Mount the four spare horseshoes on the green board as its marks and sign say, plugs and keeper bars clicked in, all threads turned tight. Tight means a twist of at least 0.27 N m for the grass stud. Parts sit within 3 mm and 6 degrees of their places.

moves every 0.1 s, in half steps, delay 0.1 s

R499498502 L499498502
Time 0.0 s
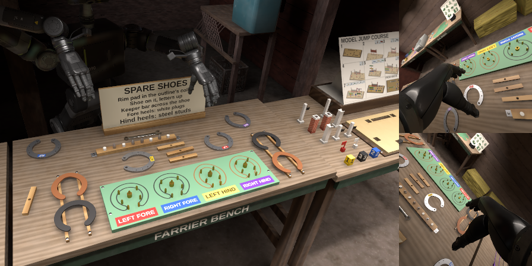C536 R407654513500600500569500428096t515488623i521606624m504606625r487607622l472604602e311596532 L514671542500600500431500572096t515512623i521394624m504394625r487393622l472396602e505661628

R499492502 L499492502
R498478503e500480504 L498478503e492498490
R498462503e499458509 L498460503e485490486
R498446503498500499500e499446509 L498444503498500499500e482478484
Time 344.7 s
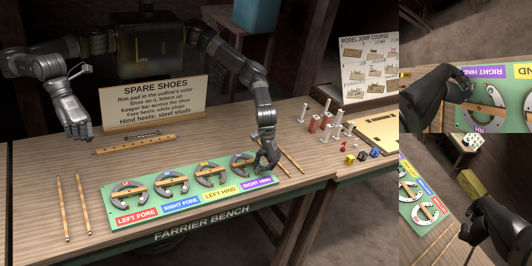C536 R426657444501600500570500428010t517529606i517565608m507543574r490540566l478539559e353631511 L577718495471592524428462559007t516464624i524443625m506442625r490458556l478459551e570658578

L492498498498624501500
L492498500500624502500
L491498502500624500500
L491498504500622500500
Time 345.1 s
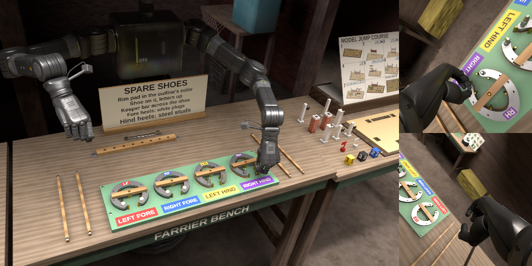C536 R426657444501600500570500428010t517529606i517565608m507543574r490540566l478539559e353631511 L576718495499593538497462592007t516464624i524443625m506442625r490458556l478458551e570657577

L491498504500624502500
L492498506500624502500
L494498509500624500500e474484463
L496498509500624500500t498487496r500499500
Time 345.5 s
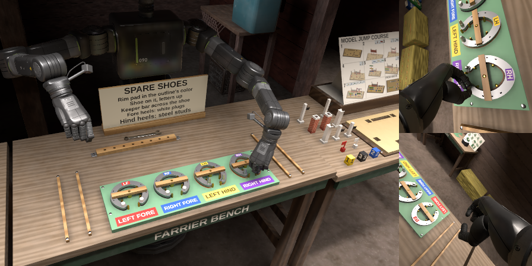C536 R426657444501600500570500428010t517529606i517565608m507543574r490540566l478539559e353630511 L576718495527593526567463564007t516464624i524443625m506442625r490458556l478458551e566657571

L497498512500624500500
L499498512500624500500
L501498513500622500500
L502498511500622500500t498490496m500506497
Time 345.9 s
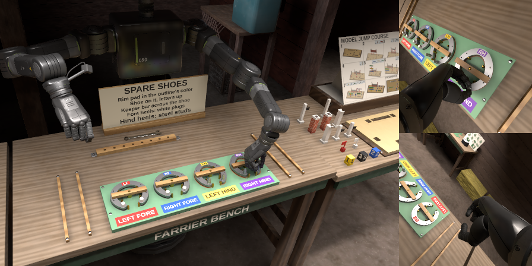C536 R426657444501600500570500428010t517529606i517565608m507543574r490540566l478539559e352630511 L575718495537593497592463491007t516464624i524443625m506442625r490457556l478458551e561654565

L504498511500624500500t497492497i499503499m500505498
L506498510500624500500e497488493
L506498508500598500500
L505498505500552500500
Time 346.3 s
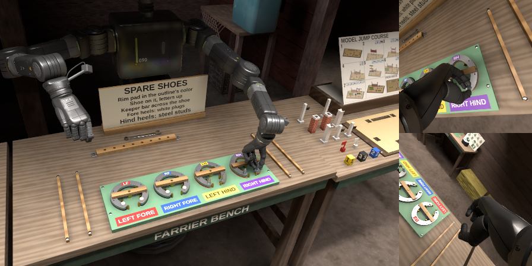C536 R426657444501600500570500428010t517529606i517565608m507543574r490540566l478539559e352630511 L575718496522593470555463426007t514464624i524443625m506442625r490457556l478458551e560653563

hold
hold
hold
L500498502500498500500t500496499i500502500m500503499
L500498502500494500500t501500500i500501500m500501500
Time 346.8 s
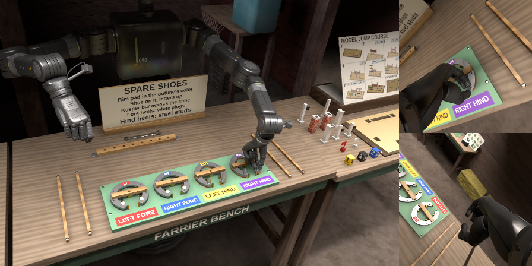C536 R426657444501600500570500428010t517529606i517565608m507543574r490540566l478539559e353630511 L576718496518593467545463419007t514464624i524443625m506442625r490457556l478458551e560652563

L500496502500486500500t500501500i500499500m500499500
L500494502498474500500t500502500i500498500m500498500
L498494500498438500500t500502500i500497500m500497500
L497496497500402500500t500503500i500497500m500497500
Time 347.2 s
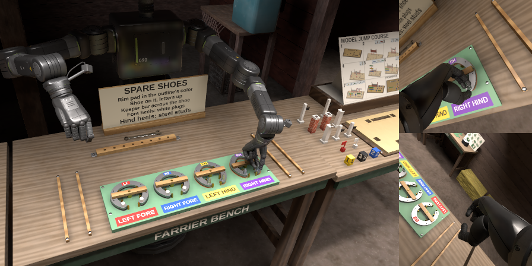C536 R426657444501600500570500428010t517529606i517565608m507543574r490540566l478539559e353630511 L576718496521593469552463423010t514466624i524441625m506441625r490457556l478458551e560652563

L495498495500382500500
L497498495500378500500m500498500r500501502l500501501
L501496496500376500500r500502503l501502502e518504519
L503498497500376500500i500499500r500502504l500501502
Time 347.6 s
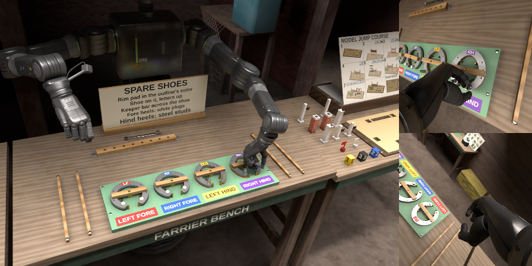C536 R426657444501600500570500428010t517529606i517565608m507543574r490540566l478539559e353630511 L575717495536593491590463479016t514469624i524438625m506438626r490457557l478458551e560654563

L505498495500376500500t501501500r500503504l501501506
L505500497500378500500r500501505
L505496497498376500500r500500504
L506498499498376500500r500499503l500500502e530506538
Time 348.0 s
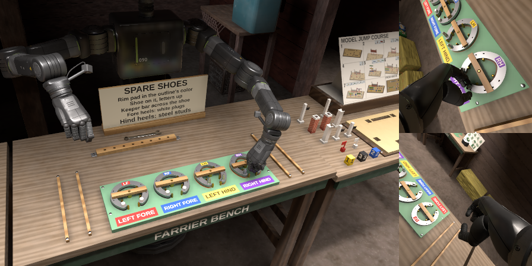C536 R426657444501600500570500428010t517529606i517565608m507543574r490540566l478539559e352630511 L576717495530593523575462554017t515469624i524437625m506437626r490461562l479460557e565655569

L508498500500374500500r500500502
L508498502500376500500
L508498502500376500500r500500501
L509498504500376500500
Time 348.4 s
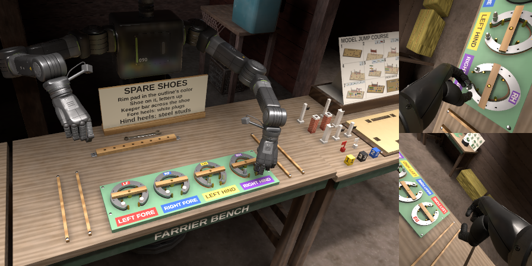C536 R426657444501600500570500428010t517529606i517565608m507543574r490540566l478539559e352630511 L576717495504592538509462592017t515470624i524437625m506437626r490460565l478460559e569656576

L507498506500376500500e504502507
L506498508498374500500e504498501
L504498509500374500500
L504498509500374500500
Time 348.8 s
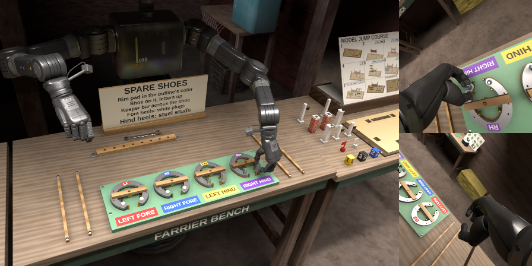C536 R426657444501600500570500428010t517529606i517565608m507543574r490540566l478539559e353630511 L577717496474593527436462567017t515470624i524437625m506437626r490460566l478460559e571657578

L500498508500376500500
L500498510500376500500
L498498510500376500500e476508472
L498498510500376500500e474504469
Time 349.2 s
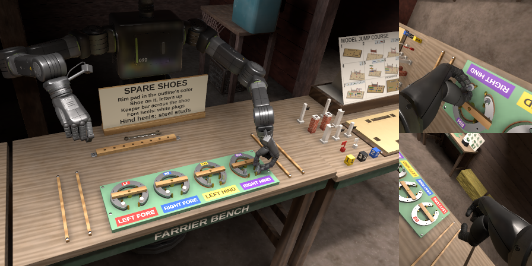C536 R426657444501600500570500428010t517529606i517565608m507543574r490540566l478539559e353630511 L576717496462593498408462495017t515470624i524437625m506437626r490460566l478460559e568659576

L496498509500376500500e471506467
L494498509500376500500e469508466
L492502506500376500500e467506466
L493504504502384500500
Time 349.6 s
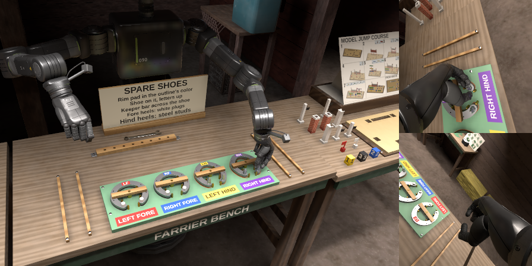C536 R426657444501600500570500428010t517529606i517565608m507543574r490540566l478539559e353630511 L576717496477593470443462427017t515470624i524437625m506437626r490460566l478460559e563661570

L495504505502426500500
L499500504500468500500
hold
hold
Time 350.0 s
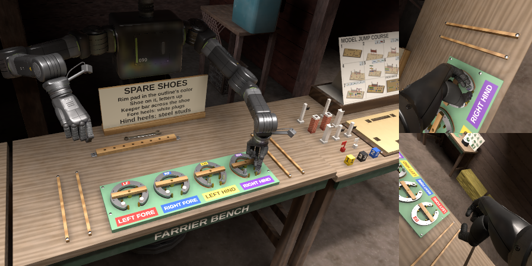C536 R426657444501600500570500428010t517529606i517565608m507543574r490540566l478539559e353630511 L576718496496593463490463408017t515470624i524437625m506437625r490460566l478460559e559661566

hold
Lt500496500i500505500m500505500
hold
L500500502500502500500t500496500i500505500m500506500
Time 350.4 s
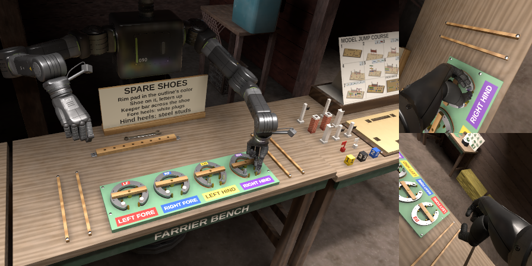C536 R426657444501600500570500428010t517529606i517565608m507543574r490540566l478539559e353630511 L576718496496593463490463408013t515468624i524440625m506439626r490460566l478460559e559661566

L500498502500504500500t500496500i500505500m500506500
L501498502500506500500t499500500i499501500m500501500
L501498502500510500500t500495498i499502499m500502498r500500499
L503500503500518500500t501490497i498505498m500504497r500500497l501500498
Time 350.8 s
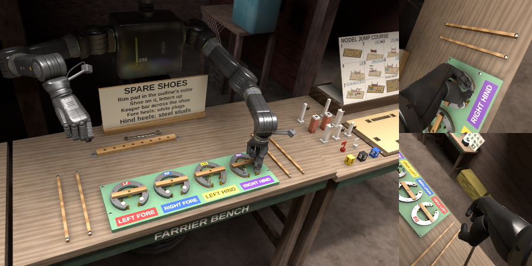C536 R426657444501600500570500428010t517529606i517565608m507543574r490540566l478539559e353630511 L576718496495593463487463408009t515467625i524442626m506443626r490460566l478460559e559661566

L503498503498532500500i499505498
L506498501498564500500i499505498m500505498r500500497l501500497
L508498500500598500500t500491497r500500497
L509498498500618500500l500500498e529490527
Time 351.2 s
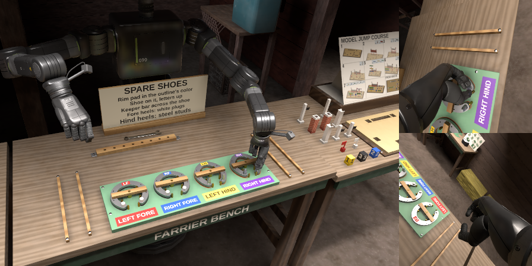C536 R426657444501600500570500428010t517529606i517565608m507543574r490540566l478539559e353630511 L576718496483593466459463417007t516465624i524443625m506443625r490460562l479460556e561661568

L507498497500622500500t499491497r500500497l500500498e532488530
L505498495500622500500
L503498495500624500500r500499497l500499498
L501498494500624500500
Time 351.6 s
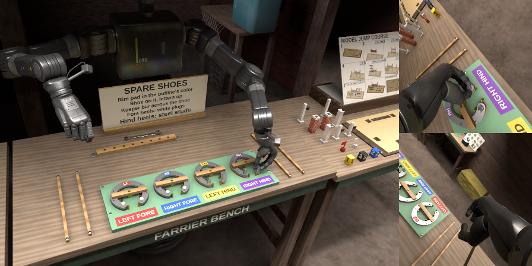C536 R426657444501600500570500428010t517529606i517565608m507543574r490540566l478539559e353631511 L577718496464593491411463475007t516465624i524443625m507444625r490460559l479460554e566660573

L499498494498622501500r500499498l500499498e520488521
L497498493500624502500
L495498495500624500500t499489496i499506498r500499499l500499498
L495498497500622500500t499488496i499507498m499505498
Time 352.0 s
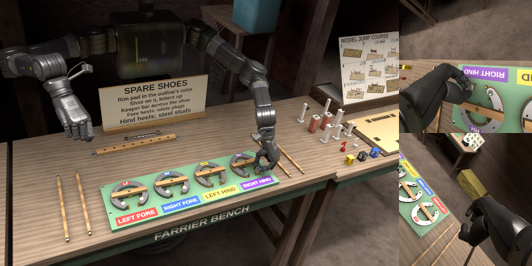C536 R426657444501600500570500428010t517529606i517565608m507543574r490540566l478539559e353630511 L577718495469593521423462551007t516465624i524443625m507444625r490459557l478459552e570658577

L492498498498622501500t498489497r499499499
L492498498498622501500t498488497r499499499
L492498500500622500500t499488496r500498499
L491498502500624500500t500487496i498508498m500506498e487490476
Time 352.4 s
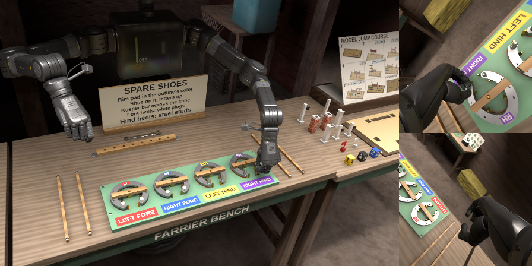C536 R426657444501600500570500428010t517529606i517565608m507543574r490540566l478539559e353630511 L576718495495593537487462592005t515464624i524443625m505445625r490458556l478458551e570657577

L493498504500624500500
L492498506500624500500t499489496i498506498m500505498
L494500509500624500500t499488496i498507497
L496500509500624500500
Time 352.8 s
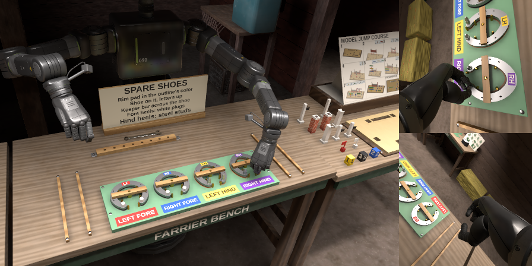C536 R426657444501600500570500428010t517529606i517565608m507543574r490540566l478539559e353631511 L576718495525593529560462570005t515464624i524444626m505445625r490457556l478458551e567656572

L496498509500622500500
L497498512500622500500t499487495
L499498512500622500500
L501498513502624500500e478484472
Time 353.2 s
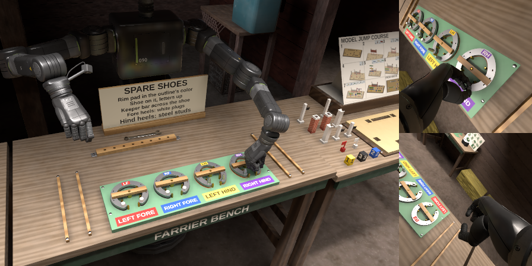C536 R426657444501600500570500428010t517529606i517565608m507543574r490540566l478539559e353631511 L575718495538593500593462502005t515464624i524444625m505445625r490457556l478458551e562655566

L504498511502622500500e482484479
L506498512500622500500e494488488
L506498510500616500500t498491497i499505498m501502499
L504498507500576500500
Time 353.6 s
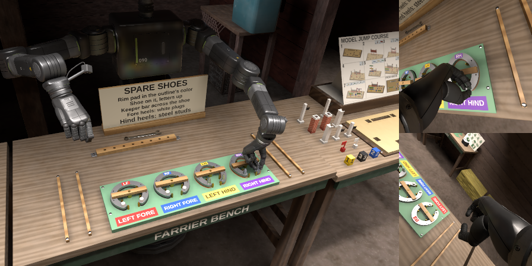C536 R426657444501600500570500428010t517529606i517565608m507543574r490540566l478539559e353631511 L575718496525593472563462432005t515464624i524444625m505445625r490457556l478458551e560652563

hold
Li499506498
L501498504500500498500
hold
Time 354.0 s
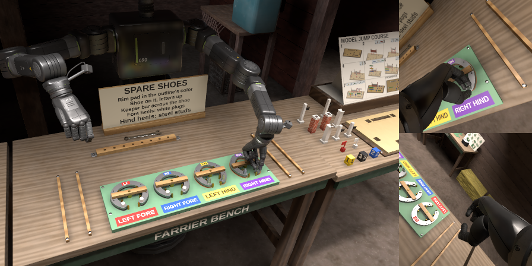C536 R426657444501600500570500428010t517529606i517565608m507543574r490540566l478539559e352630511 L575718496518593467545463419005t515464624i524443625m506445625r490457556l478458551e560652563

hold
L501498504500498500500t499495498i499503499m500501499
L501498504500494500500t501500500i499500500m500501500
L501494502500486500500t500501500i500499500m500499500
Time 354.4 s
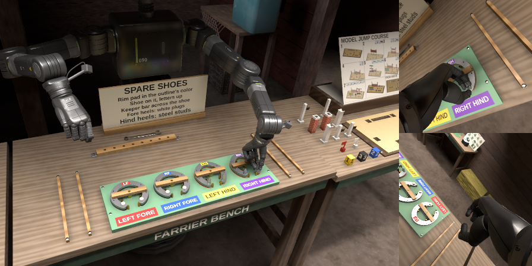C536 R426657444501600500570500428010t517529606i517565608m507543574r490540566l478539559e352630511 L575718496519593467545463419006t515465624i524443625m506444625r490457556l478458551e560652563

L500490502500474500500t500501500i500498500m500498500
L498490500500438500500t500502500i500498500m500497500
L495494497498402500500t500503500i500497500m500497500
L495498495498382500500i500496500m500496500
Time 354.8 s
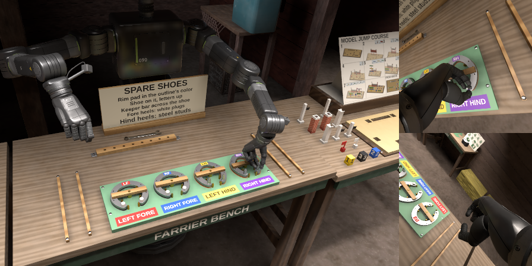C536 R426657444501600500570500428010t517529606i517565608m507543574r490540566l478539559e353630511 L576717496527593475567463436011t515467624i524441626m506442625r490457556l478458551e560652563

L497500493500376500500m500496500r500501501l500500501
L501498494500376500500t500501500m500497500r500502504l500502504e515504516
L501498494498376500500r500501503l501503504
L505496497498378500500i499500500r500502506l500501504
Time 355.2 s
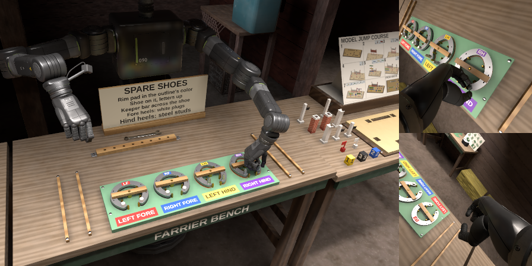C536 R426657444501600500570500428010t517529606i517565608m507543574r490540566l478539559e353631511 L576717495538592504592462509017t515469624i524437626m506437625r490458558l478460553e561654564

L505498497498378501500r500501504l501500502
L507498497500376500500r500500504l500500502e525506535
L507500497500376500500r500500502
L508498500500374500500r500500502l500500502
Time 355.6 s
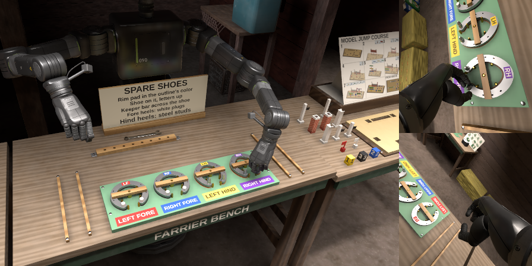C536 R426657444501600500570500428010t517529606i517565608m507543574r490540566l478539559e353631511 L576717495522592531554462575017t515469624i524437626m506437625r490459563l478461556e567656571

L508498502498376500500r500500502
L508498502498376500500r500500502l501500502
L507498504498376500500e511498515
L507498506500376500500r500501501
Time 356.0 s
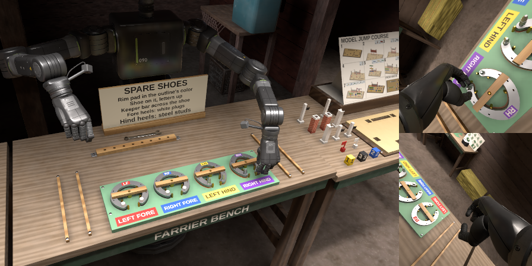C536 R426657444501600500570500428010t517529606i517565608m507543574r490540566l478539559e353631511 L576717495492593537478462590017t515469624i523437626m506437625r490459566l479461559e570657577

L506496508500376500500l500500501
L504498509500376500500
L502498509498376500500
L502498509500376500500e484504482
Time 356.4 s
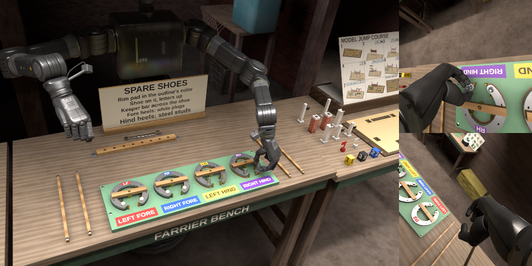C536 R426657444501600500570500428010t517529606i517565608m507543574r490540566l478539559e353631511 L577717496467593518418463543017t515469624i523437626m506437625r490460567l479461560e571657578

L500500510500376500500e481504475
L500498510500376500500e478506472
L496498509500376500500e472510471
L496498509500378500500e470508468
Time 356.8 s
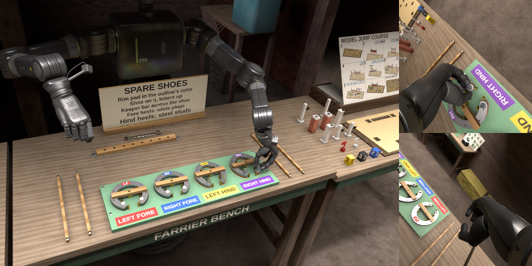C536 R426657444501600500570500428010t517529606i517565608m507543574r490540566l478539559e353631511 L577717496465593486414463466017t515469624i523437626m506437625r490460566l479461560e568659574

L494500509500376500500
L494504507500376500500
L493504504500384500500
L495504505500424500500
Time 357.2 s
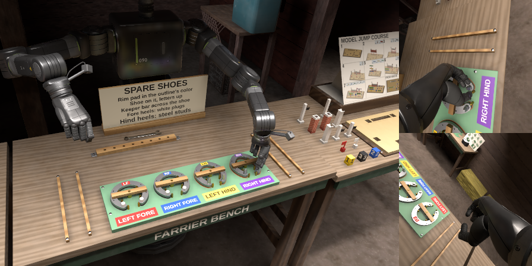C536 R426657444501600500570500428010t517529606i517565608m507543574r490540566l478539559e353631511 L576718496487593465469462413017t515469624i523437626m506437625r490460566l479461560e562661568

L497502503500468500500
hold
Lm500498500
hold
L501498502t500496501i500505500m500504501
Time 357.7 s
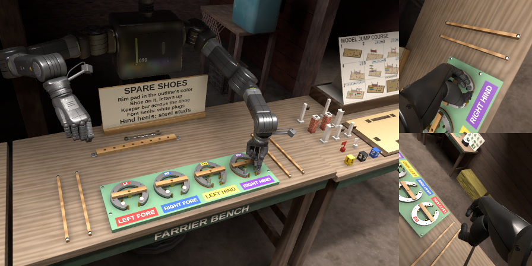C536 R426657444501600500570500428010t517529606i517565608m507543574r490540566l478539559e353631511 L576718496496593463490463408016t515469624i523437626m506438625r490460566l479461560e559661566

Lt500496500m500503501
L503500503498502500500t500495500i500506500m500504500
Lt500494500i500501500m500506500
L501498502500504500500t500499500
